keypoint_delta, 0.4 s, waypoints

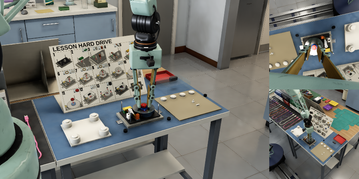R 42 596 1102, 0 100 0, -99 0 -12, 30. Base. Camera 665, 0 44 90, 100 0 0

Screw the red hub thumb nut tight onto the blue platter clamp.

R500500500485500529515500469 B500500500
